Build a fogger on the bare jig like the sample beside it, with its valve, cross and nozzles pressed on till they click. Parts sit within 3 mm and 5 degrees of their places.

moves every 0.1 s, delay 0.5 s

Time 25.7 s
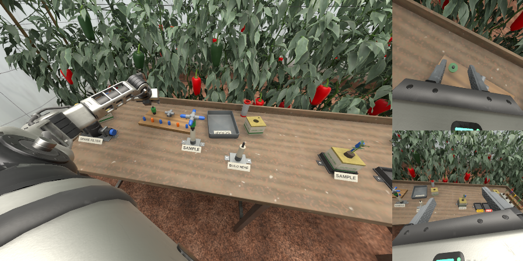C543 R602502250529529591592465482110e623543176 L442602410493577564599500511052e412561312 E532544

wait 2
L500510502500500500493
L500520504500500500488
L500523504
L500519504
L499514502
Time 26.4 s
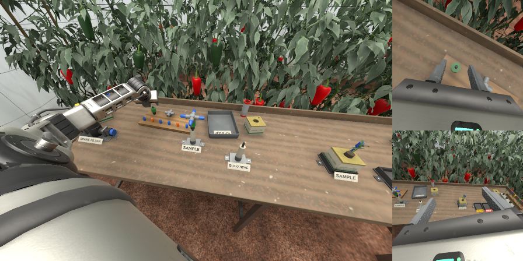C543 R602502250529529591592465482110e623543176 L442603410493577564599500512052e412561311 E532544

L499510500
L500505500
hold
hold
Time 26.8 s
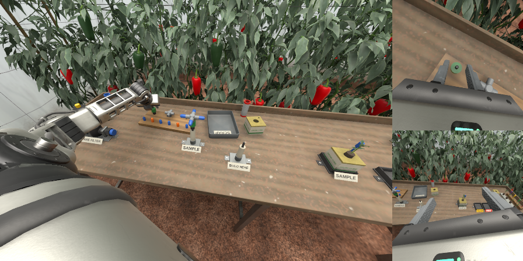C543 R602502250529529591592465482110e623543176 L442611412493577564599500512040e415565312 E532544

L500500500500500500460
hold
hold
hold
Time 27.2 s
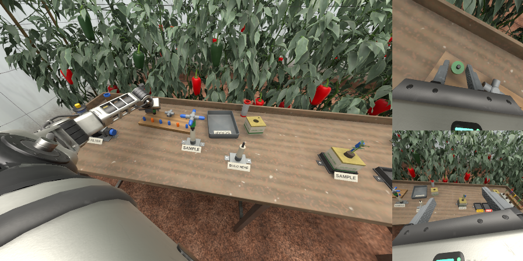C543 R602502250529529591592465482110e623543176 L442614412493577564599500512040e415566312 E532544

L500498500
L501487500
L503473500500502500500
L513461500500507500500
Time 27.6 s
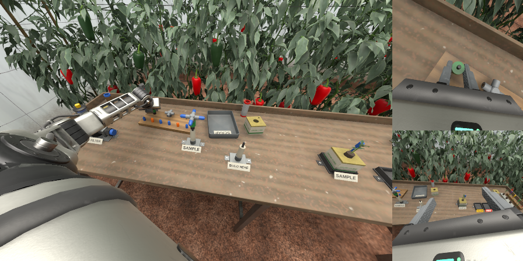C543 R602502250529529591592465482110e623543176 L442614412493577564599500512025e415566312 E532544

L523456499500512500500
L531456498500514500500
L535458496500515500500
L540462493500516500500
L543466491500516500500
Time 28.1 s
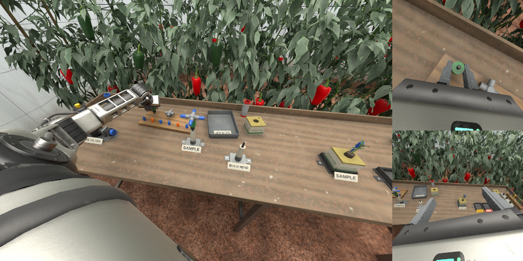C543 R602502250529529591592465482110e623543176 L444604412496577564600500507025e414562313 E532544

L545471487500516500500
L547474484500516500500
L548479480500516500500
L548483478500515500500
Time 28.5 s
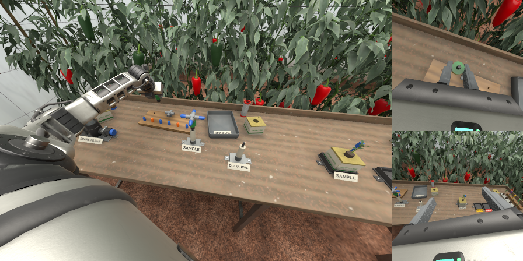C543 R602502250529529591592465482110e623543176 L456588411508577564599500488025e415558316 E532544

L547486474500515499500
L547489471500516499500
L545493468500516500500
L544496465500516500500
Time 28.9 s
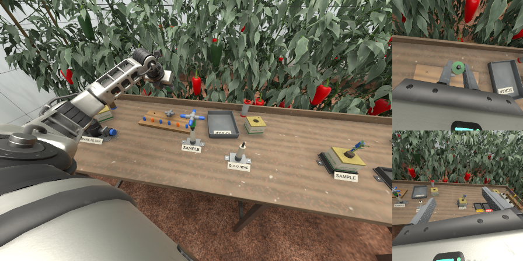C543 R602502250529529591592465482110e623543176 L476575405522577560594500465025e421558321 E532544

L541498463500516500500e515509504
L539501460499516500500
L537504458499516500500
L535506456500515500500
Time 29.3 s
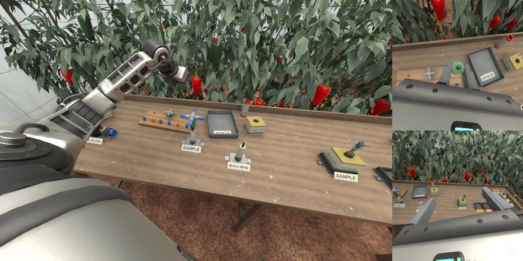C543 R602502250529529591592465482110e623543176 L497570393536576554583500444025e427559324 E532544

L531509454500515500500
L528511453500516500500
L526513452499516500500
L523515451499516500500
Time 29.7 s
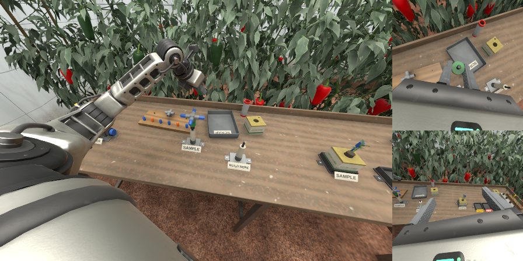C543 R602502250529529591592465482110e622543176 L517569374549577542565500424025e433562325 E532544

L519518451500516500500
L515519453500515500500
L510517462500512500500
L506513473500509500500
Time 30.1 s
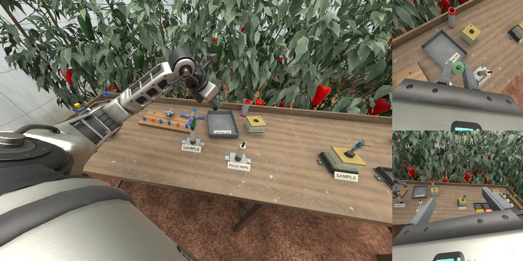C543 R602502250529529591592465482110e623543176 L530574354557577530546501411025e437566324 E532544

L503508485499505500500
L501504493499502500500
hold
hold
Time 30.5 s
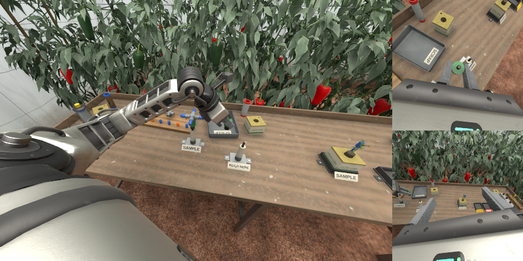C543 R602502250529529591592465482110e623543176 L536580336561577518527501404025e438571322 E532544

hold
hold
hold
hold
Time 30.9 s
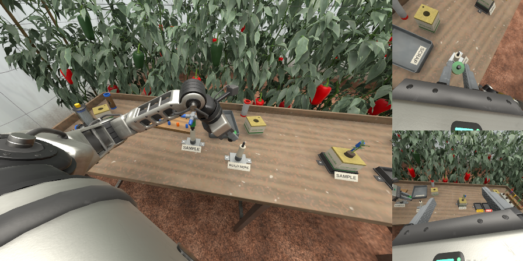C543 R602502250529529591592465482110e622543176 L537583330563577514521500402025e438573321 E532544

hold
L513502502
L525504505
L532506506
L532506506
L522508504
L509510502
L502509500
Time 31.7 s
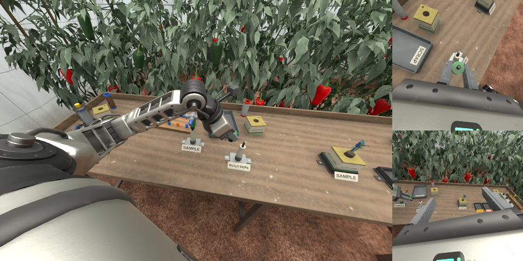C543 R602502250529529591592465482110e623543176 L543584332562577513521500402025e444574322 E532544

L500508500
L500509500
L500510500
L500511500
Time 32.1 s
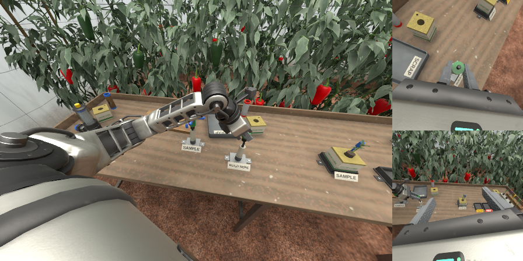C543 R602502250529529591592465482110e622543176 L552588333562577514521500402025e452576322 E532544

L500513500
L500516500500500500500
L500521500
L500522500
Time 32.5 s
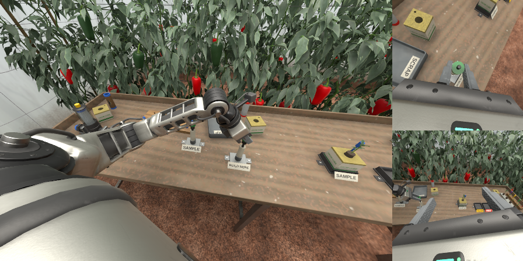C543 R602502250529529591592465482110e622543176 L552591333562577514521500402025e451577321 E532544

hold
hold
L500521500
L500516500
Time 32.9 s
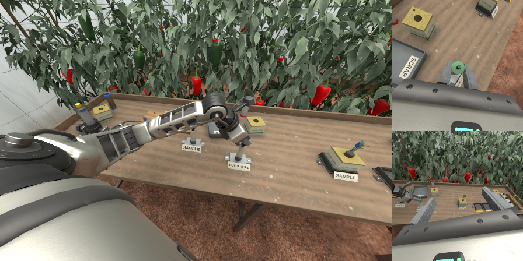C543 R602502250529529591592465482110e623543177 L552593334565575515521501402025e450578321 E532544

L500510500
L500504500
L500499500
L500497500
hold
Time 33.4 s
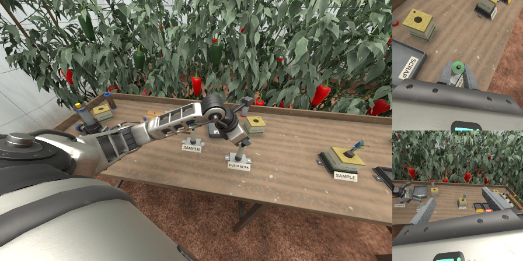C543 R602502250529529591592465482110e623543176 L552593334565574515521501402025e450578321 E532544

hold
L500497500500500501520
hold
hold
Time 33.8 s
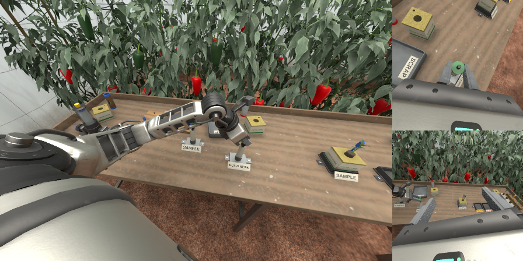C544 R602501250529529591592465482110e622543175 L552593333564576514521500402025e450578321 E532544

hold
L495497499
L488487497
L481477498500499500500
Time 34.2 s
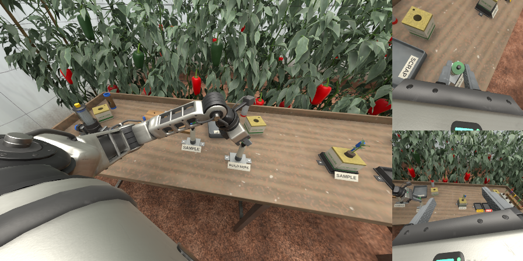C543 R602501250529529591592465482110e622543176 L552592334563576514521500402045e451577321 E532544

L476471501500497500500
L472468507500494500500
L469466515500490501500
L466469523500488501500e482484504
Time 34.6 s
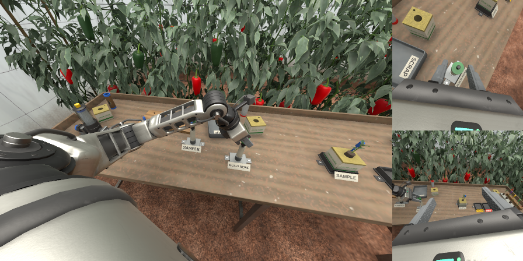C543 R602502250529529591592465482110e622543176 L550589333563577514521500402045e449576322 E532544

L464474530500487500500
L463480534499486500500
L462485536499486500500
L462491537500486500500
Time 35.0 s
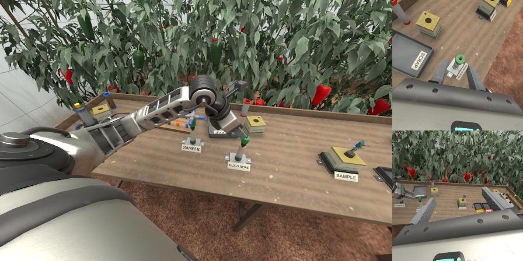C543 R602502250529529591592465482110e623543176 L538576336561577520530500405045e442570324 E532544

L462496539500486500500
L461500540500486501535
L462504539500486501500
L462508538500487500500
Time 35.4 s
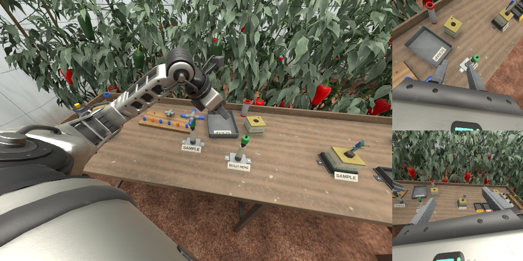C543 R602502250529529591592465482110e623543176 L524567348557577530546500411045e431563324 E532544

L463511538501487500500
L463516538500486500500
L464520537500486500500
L465523535500486501500
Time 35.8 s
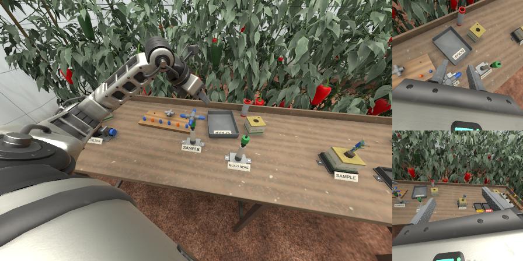C543 R602502250529529591592465482110e623543176 L505566366548577542566500425045e420558320 E532544

L467527533500486501500e496506494
L469532530500486500500
L471536528500486500500
L473539525500486500500
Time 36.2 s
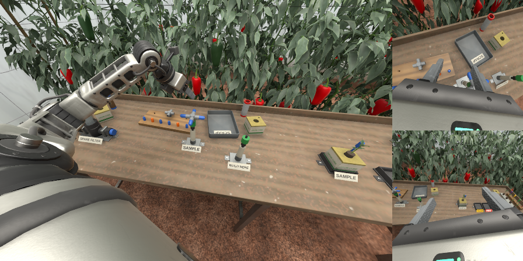C543 R602502250529529591592465482110e623543176 L489573383539577550579499439080e413556315 E532544

L477542522500487501500
L482540517501488501500
L487533512501490500500
L492521507500494500500
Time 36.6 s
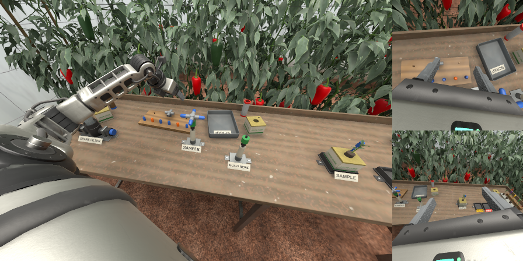C543 R602502250529529591592465482110e622543176 L476584395529577556589499455080e412559313 E532544

L497509503
L500502501500499500500
hold
hold
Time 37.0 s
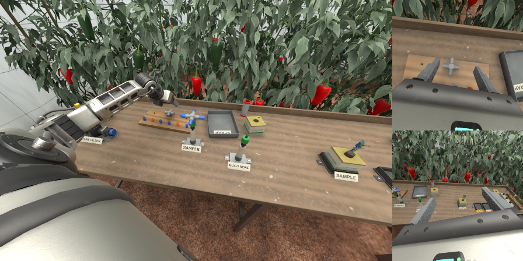C544 R602502250529529591592465482110e623543176 L466602404517577561596500474080e415565312 E532544

hold
hold
hold
L501510501500500500493
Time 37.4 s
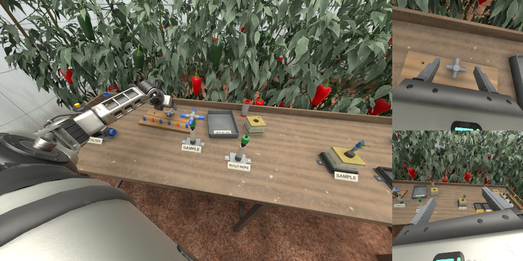C543 R602502250529529591592465482110e622543176 L466605405515578561597500476080e416566312 E532544

L501519503500500500488
L501523503
L501519503
L501514501
L500509500
hold
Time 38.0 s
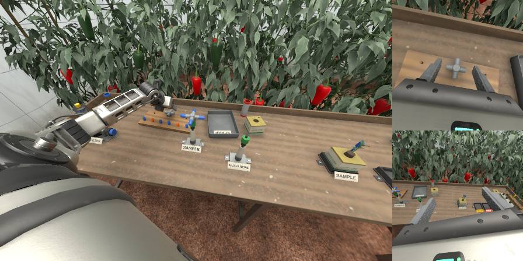C543 R602502250529529591592465482110e623543176 L466610405515578561597500476068e417568312 E532544

L500502500
hold
L500500500500500500460
L500499500500500500460
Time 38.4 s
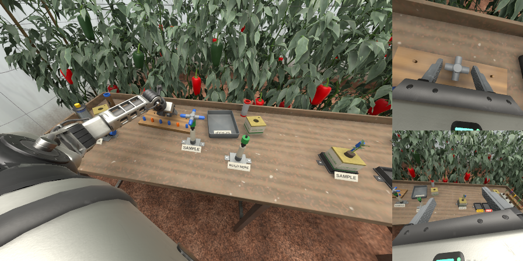C543 R602502250529529591592465482110e622543176 L466615406515578561597500476068e419570312 E532544

L500499500500500500460
hold
L500500500500500500460
L500500500500500500490
L501493500500500500490
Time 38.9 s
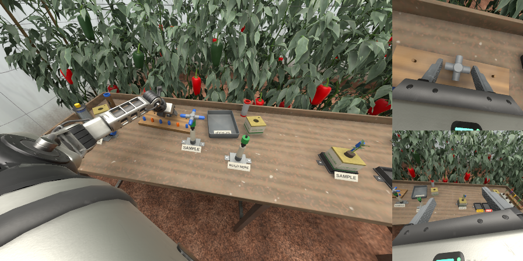C543 R602502250529529591592465482110e623543176 L466616406515578561597500476068e419570311 E532544

L502481500500501500490
L508467501500505500500
L518458501500512500500
L527456499500517500500
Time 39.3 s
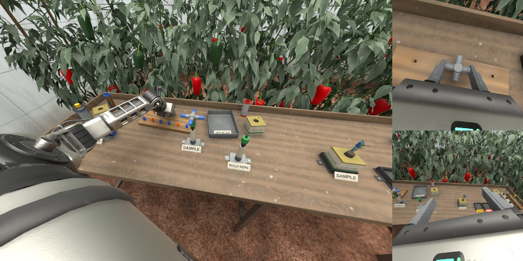C543 R602502250529529591592465482110e623543176 L466615406515578561597500476054e419570311 E532544

L533458497500518500500
L538462495500518500500
L542466491500519500500
L544470487500519500500
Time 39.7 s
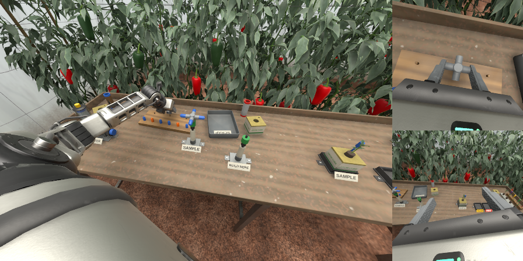C543 R602502250529529591592465482110e623543176 L469605406518578560596500471054e418566314 E532544

L545474484500519500500
L546479479500519500500
L546483475500518500500
L544487470500518500500
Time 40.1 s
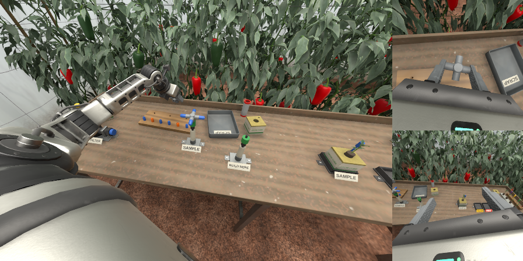C543 R602502250529529591592465482110e623543176 L484588405534578553584500446054e424562320 E532544

L542491466500519500500e518505504
L539494463500519499500
L536497459499518499500
L532499456499518500500
